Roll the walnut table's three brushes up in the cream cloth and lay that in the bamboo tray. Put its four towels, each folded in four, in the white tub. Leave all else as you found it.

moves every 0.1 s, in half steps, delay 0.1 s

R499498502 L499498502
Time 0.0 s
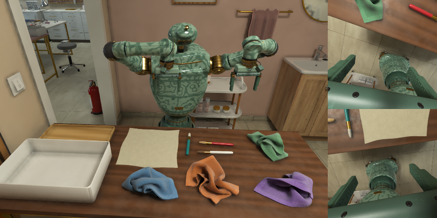C531 R504619495500600499400500497110e436573518 L600616493500600499400500497110e646578547

R499496502 L499496502
R499490502e501490503 L501490503e498490504
R501480503e501480507 L501480503e496478507
R500470504e502472510 L500470504e496468509
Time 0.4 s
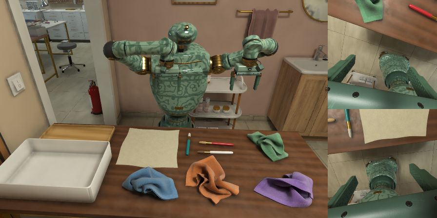C531 R504616495500600499400500497110e436571519 L600614493500600500400500497110e646575548

R500462504e504464511 L498462504498500499500e496462509
R501456503498500499500e505456513 L499456502e493454510
R501450503e505452516 L499448502e490448511
R499446502e507452517 L501446503e490448511
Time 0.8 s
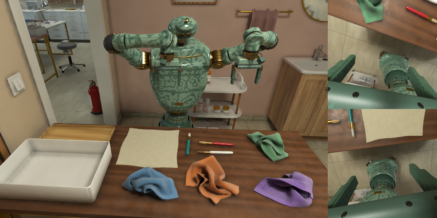C531 R504607496500600499400500497110e437562522 L600604494500600499400500497110e644565550

R499452502e506454514 L501452503e493454510
R500458500e505458512 L499458502e494456508
R500460500e505458512 L500458500e494456508
R499458502e505456512 L500458500e494456508
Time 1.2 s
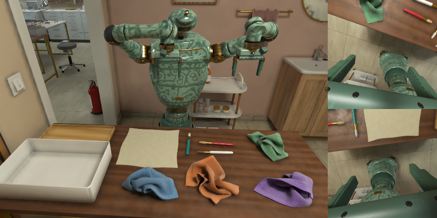C531 R504597496500600499400500497110e438553525 L600594494500600499400500497110e642555551

R499456502e505456512 L499456502e495456506
R500454500e507454512 L499454502e495454506
R500454500e507454512 L500454500e494454508
R499458502e506456510 L500458500e495456506
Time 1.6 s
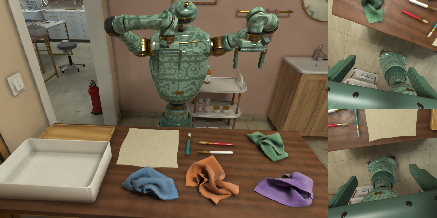C531 R504587496500600499400500497110e439543528 L600585494500600499400500497110e640545552

R499458502e506456510 L500458500e495456506
R500458500e506458510 L500458500e495456506
R500460500e505460507 L499460502e496460504
R500458500e505458507 L499458502e496458504
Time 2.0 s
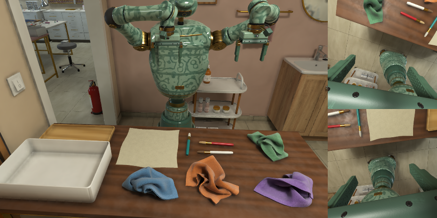C531 R504579496500600499400500497110e440534530 L600576494500600499400500497110e639536553

R500456500e506454510 L500456500e495454506
R499460502e505456507 L500458500e496456504
R499456502e505456507 L500456500e494456504
R500456500e507456508 L500456500e496456504
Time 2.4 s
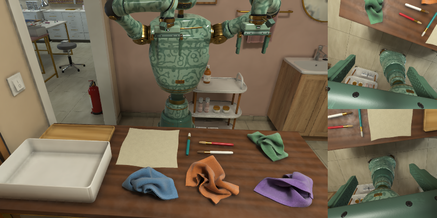C531 R504570496500600499400500497110e441524531 L600567494500600499400500497110e638526554

R500458500e505458507 L500458500e496458504
R499460502e506460505 L500460500e496460503
R499460502e506460505 L500460500e496460503
R500460500e506460505 L499460502e496460503
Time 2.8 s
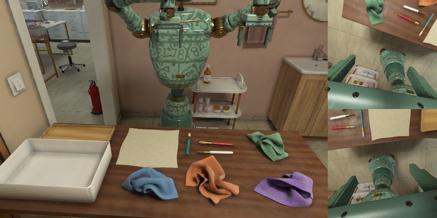C531 R504561495500600499400500497110e442515533 L600558493500600499400500497110e636518555

R500462500e504460504 L499462502e496460503
R500462500502500501500e504460504 L500462500e497460501
R500462500e505460503 L500462500e497460501
R500466500e503462504 L500464500e497462501
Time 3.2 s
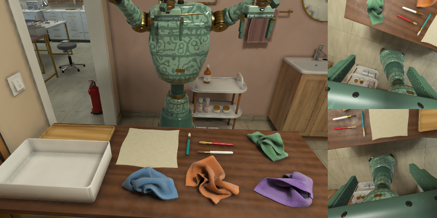C531 R504553495500600500400500497110e443506534 L600550493500600499400500497110e636509555

R499474502e499468502 L500474500502500501500e500468500
R500482500e499478502 L500482500e500480500
R500490500
hold
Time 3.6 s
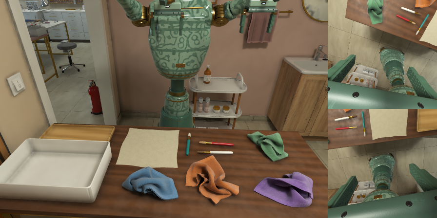C531 R504549495500600500400500497110e443502534 L600546493500600500400500497110e636504555

hold
hold
hold
R502498501
R504498500499500497500
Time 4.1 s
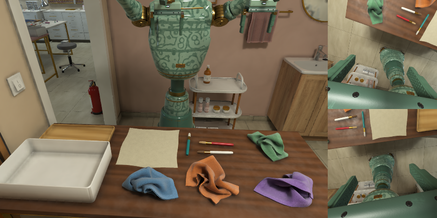C531 R504549495500600499400500497110e443502534 L600546493500600500400500497110e635504555

R508500502501502494500
R513500504500504491500e496500500
R520502505500506487500e495498502
R526500506502506483500e493502501
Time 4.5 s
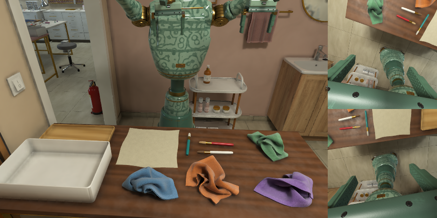C531 R507549496506600500400506499110e442502534 L600546493500600500400500497110e636504555

R533500505502508479500e491506500
R539498506503512475500e490504502
R547496510505514471500e488506501
R552490512507518468500e487508500
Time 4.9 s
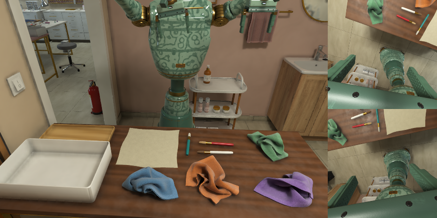C531 R515549497524597501403524508110e441503534 L600546493500600500400500497110e636504555

R557484515510522462500e484508501
R562476515514524458500e483510503
R564468514518528455500e481512502
R566458515522532451500e479512503
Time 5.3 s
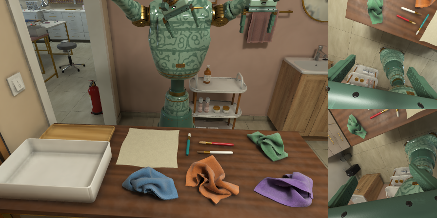C531 R528545500551586504417548528110e438505534 L600546493500600500400500497110e636504555

R565446512528536447500e478510505
R561436508536540444500e479512503
R556426503542542443500e479514503
R547418494548544439500e476516504
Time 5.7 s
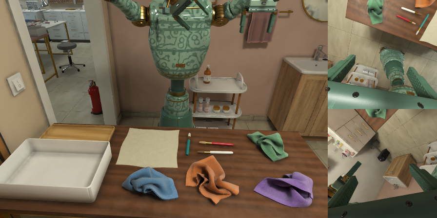C531 R541532502581558503453563562110e434507535 L600546493500600500400500497110e636504555

R535412484555546438500e476518504
R520408472562548437500e475516505
R505410462568550435500
R487414449572550435500
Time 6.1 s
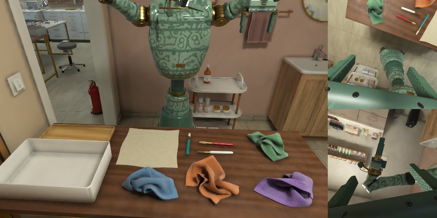C531 R547513497598518488505535593110e429510536 L600546493500600500400500497110e636504555

R470426438577550435500
R451442427579550434500
R436462422582550433500
R421484421582552433500
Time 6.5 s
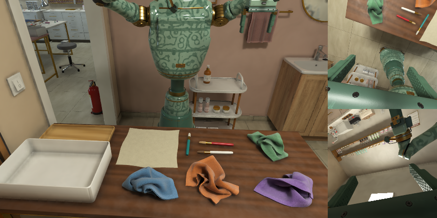C531 R538501482589490455540467585110e424513538 L600546493500600500400500497110e636504555

R408506424578554436500
R399528433578554438500
R394548443574556441500
R390566457570558443500e479514510
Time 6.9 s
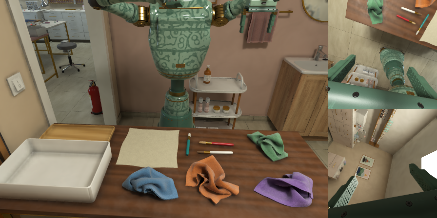C531 R517506466558494419536412532110e419517539 L600546493500600500400500497110e636504555

R386580473566558448500
R386588491561560454500
R390592510555560460500
R395592524553560466500e484512510
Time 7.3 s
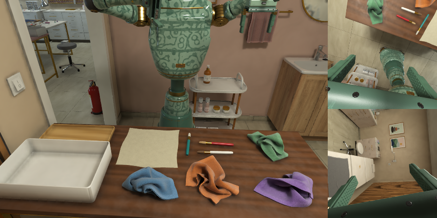C531 R493524463522521405504402479110e414520542 L600546493500600500400500497110e636504555

R403594530553560466500e488512505
R420598527556558459500e497506501
R441598524558558451500e503506495
R460592527556558450500e510504489
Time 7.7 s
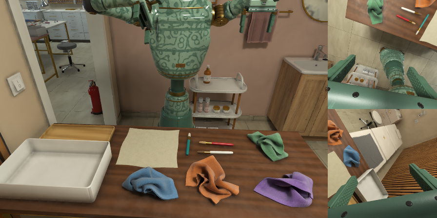C531 R475545469495557418461423449110e412522543 L600546493500600500400500497110e636504555

R472582533554556453500e510504489
R481570539550554458500e510506489
R488558543546552465500e510504489
R491548545544550470500e510504489
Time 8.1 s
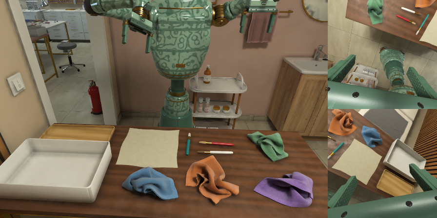C531 R471560476490585448421461452110e414524541 L600546493500600500400500497110e636504555

R496540545540546473500e505504494
R499530542536542477500e505504494
R503522539534538481500e505504494
R505516536530534484500e505504494
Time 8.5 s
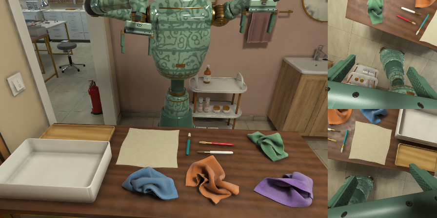C531 R470568485494597476405487473110e415525539 L600546493500600500400500497110e636504555

R505512531526528488500e505506494
R505508527522524491500e504502496
R505506522520520492500e504500497
R505502518514516494500e504502496
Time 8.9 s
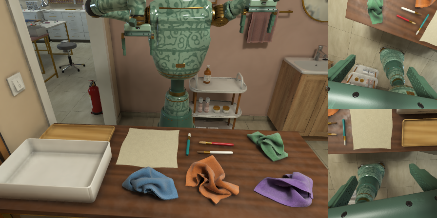C531 R471570491498600494400498490110e416525539 L600546493500600500400500497110e636504555

R504502515511512496500
R502500510507508499500
R500500504
hold
